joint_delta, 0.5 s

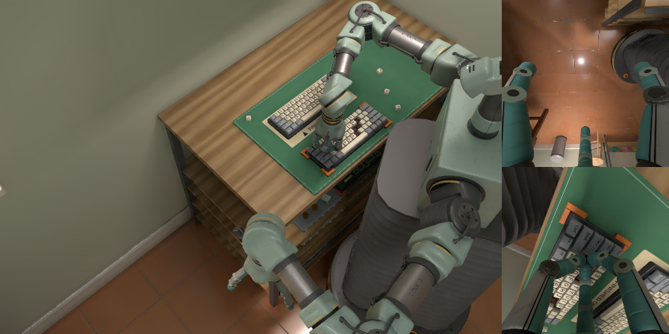R joints 87 32 -102 124 -129 96 -88, 382 -111 55, 0 0 -100, 89 -46 0, 4, tips 0 -8 147, 11 6 147, -9 5 147. L joints 119 74 -104 108 -123 126 -101, 403 434 245, 0 0 -100, 0 -100 0, 142, tips 0 82 147, 71 -41 147, -71 -41 147. Torso joints 343. Base. Camera 257 825 1386, 21 -50 -84, -94 -34 -4

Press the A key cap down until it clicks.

R476497486487478483504496t500515494i483491492m517490491 L498497500496501498499500 B500500500
